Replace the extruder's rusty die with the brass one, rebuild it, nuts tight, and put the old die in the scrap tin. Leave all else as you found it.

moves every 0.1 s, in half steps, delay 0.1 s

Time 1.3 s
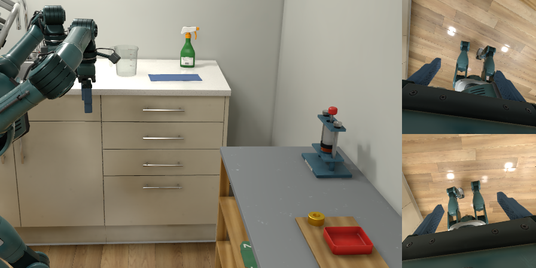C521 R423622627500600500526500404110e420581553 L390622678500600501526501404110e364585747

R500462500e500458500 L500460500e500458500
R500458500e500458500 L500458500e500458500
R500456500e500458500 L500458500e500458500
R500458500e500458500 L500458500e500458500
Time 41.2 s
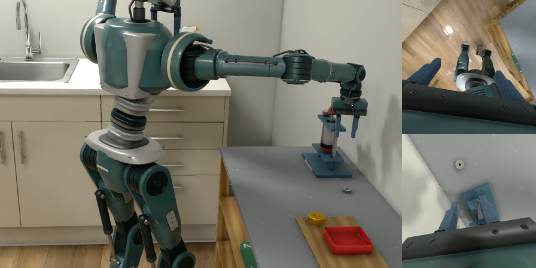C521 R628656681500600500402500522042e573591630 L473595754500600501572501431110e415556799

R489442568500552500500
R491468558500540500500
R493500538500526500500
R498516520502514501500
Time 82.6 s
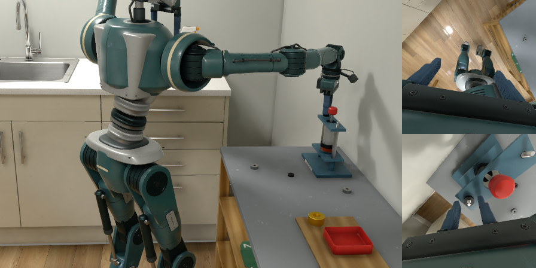C521 R623657725500600500459500409036e576597666 L473595754500600501572500431110e415556799

hold
hold
hold
R500500500500500500464
hold
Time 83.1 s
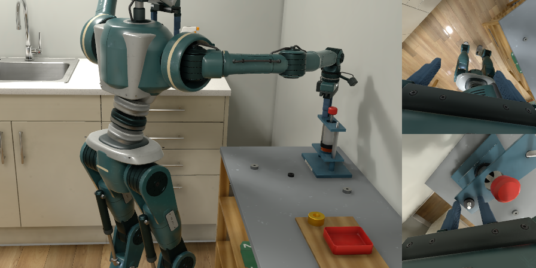C521 R623658725500600500459500409036e576597666 L473595754500600501572500431110e415556799

hold
hold
hold
hold
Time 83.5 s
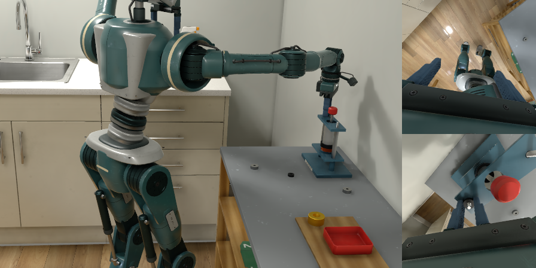C521 R623658725500600500459500409020e576597666 L473595754500600501572500431110e415556799

R500496500
R500490500
R500480500
R500468500
R490466501500502500500
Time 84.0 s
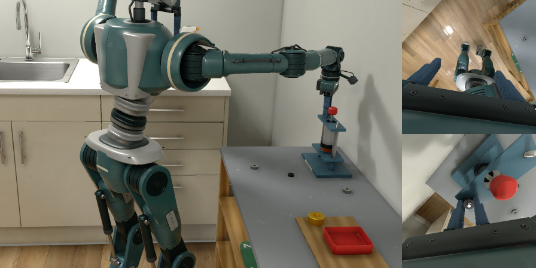C521 R623655725500600500459500409020e576596666 L473595754500600501572500431110e415556799

R473476502500504500500
R449496507500508500500e502488469
R425524513500514500500e504496470
R412546515499518502500
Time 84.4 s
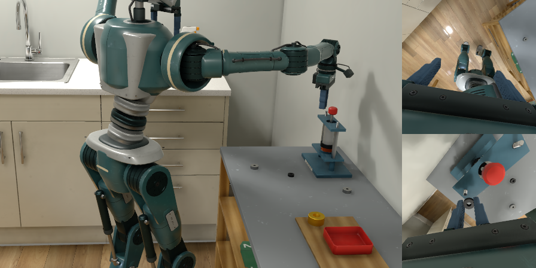C521 R615652726501600500455500411020e577593660 L473595754500600501572500431110e415556799

R410556514501518503500
R410562514502520501500
R412564515502522501500
R413566513500522500500
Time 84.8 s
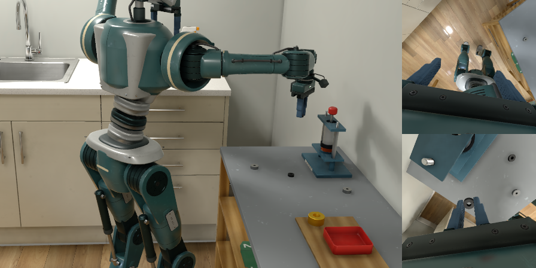C521 R595664729501600500442500418020e577598657 L473595754500600501572500431110e415556799

R415568514500522500500
R416570515502522501500
R417570513502520501500
R419572510500520500500
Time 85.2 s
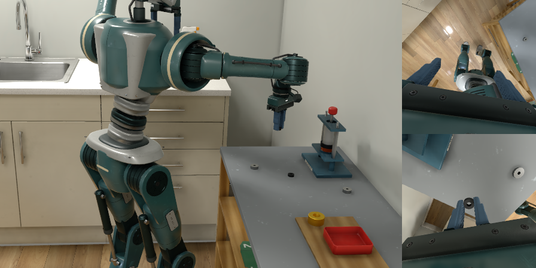C521 R577679732500600500430500429020e577604660 L473595754500600501572500431110e415556799

R421574511500520500500
R430572512500518500500e491532534
R444570508500514500500e489532533
R464558506502508501500e490530520
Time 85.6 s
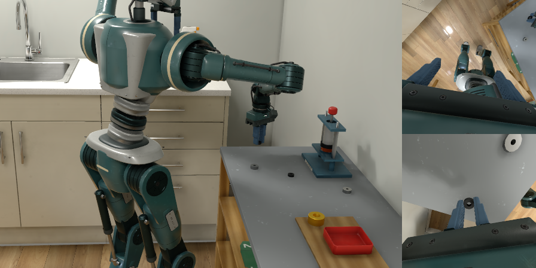C521 R561695734501600500420500439020e575612668 L473595754500600501572500431110e415556799

R485542502502504501500e493522512
R497524501
R500510500
hold
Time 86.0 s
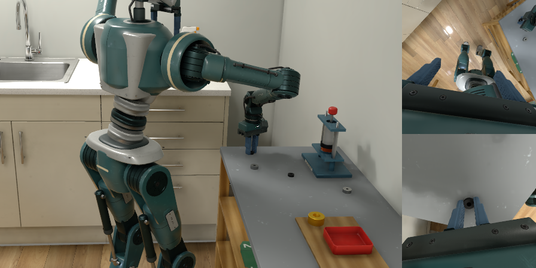C521 R557703735500600500419500442020e574615669 L473595754500600501572500431110e415556799

hold
R501504498500500500540
R501504498500500500540
R500502500500500500540
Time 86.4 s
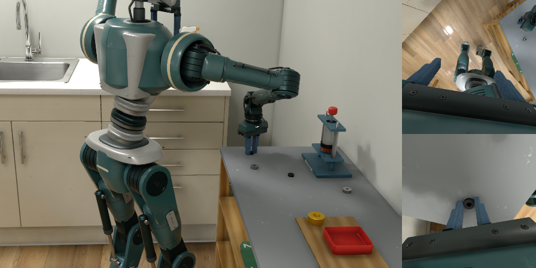C521 R558703735500600500419500442032e574615669 L473595754500600501572500431110e415556799

R498502499500500500536
hold
hold
hold
